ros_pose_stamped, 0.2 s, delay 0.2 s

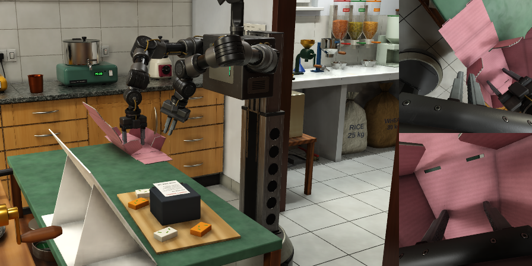R 570 -13 15, 0 0 -100, -100 1 0, 70. L 486 162 100, 21 -30 -93, 62 -70 36, 10. Base. Camera 1336 1937 618, -47 -84 -26, -87 49 0
right_pose: {position: {x: 0.5699, y: -0.0133, z: 0.0148}, orientation: {x: -0.704, y: 0.710, z: 0.001, w: 0.002}}
right_gripper: {position: 0.0702}
left_pose: {position: {x: 0.4860, y: 0.1621, z: 0.0999}, orientation: {x: 0.920, y: 0.345, z: 0.049, w: 0.179}}
left_gripper: {position: 0.0100}
base: {forward: 0.0000, left: 0.0000, turn_left: 0.000}

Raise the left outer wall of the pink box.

right_pose: {position: {x: 0.5695, y: -0.0140, z: 0.0068}, orientation: {x: -0.705, y: 0.710, z: 0.001, w: 0.000}}
right_gripper: {position: 0.0705}
left_pose: {position: {x: 0.4815, y: 0.1729, z: 0.0776}, orientation: {x: 0.954, y: 0.204, z: 0.108, w: 0.190}}
base: {forward: 0.0001, left: 0.0000, turn_left: 0.000}
